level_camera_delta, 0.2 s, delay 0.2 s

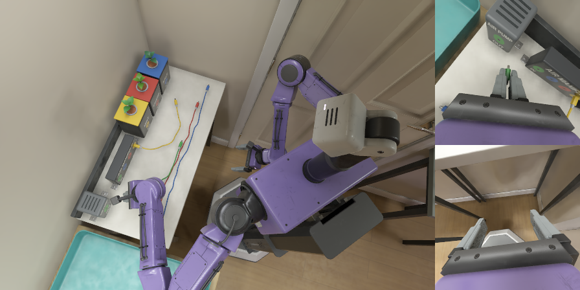R 184 1149 340, -66 74 14, 22 0 98, 94. L -252 1043 148, -54 84 2, -12 -10 99, 12. Base. Camera 1967, 8 94 33, 100 -8 0

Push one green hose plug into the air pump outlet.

R500500500 L491496455492536512489 B500500500
